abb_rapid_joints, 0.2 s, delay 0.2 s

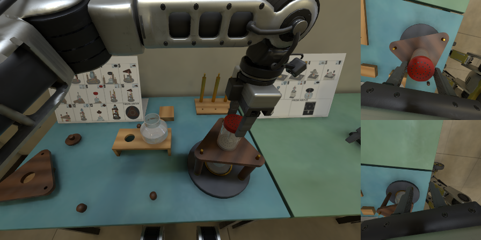R joints 80 99 -64 120 -70 103 93, 277 -396 252, -6 16 -98, -93 -37 0, 38. L joints 105 -11 -90 77 -75 91 -1, 354 -141 248, 0 0 -100, -100 -1 0, 61. Torso joints 341. Base. Head 0 46. Camera 120 0 495, 69 0 -72, 0 -100 0
T_ROB_R: MoveAbsJ [79.8,98.7,-63.8,119.8,-70.1,102.7,93.2], vmax, fine, tool0;
T_ROB_R: g_MoveTo 38.0;
T_ROB_L: MoveAbsJ [105.1,-11.1,-90.1,77.5,-74.8,90.5,-1.0], vmax, fine, tool0;
T_ROB_L: g_MoveTo 61.4;
Set_torso [341.1];
Set_base [0.0,0.0,0.0];
Set_head [0.0,46.0];

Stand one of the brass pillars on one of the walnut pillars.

T_ROB_R: MoveAbsJ [79.9,97.5,-63.3,119.8,-70.8,103.4,93.2], vmax, fine, tool0;
T_ROB_R: g_MoveTo 45.0;
T_ROB_L: MoveAbsJ [105.6,-11.2,-89.8,77.2,-74.5,91.1,-1.1], vmax, fine, tool0;
T_ROB_L: g_MoveTo 74.1;
Set_head [0.0,46.1];
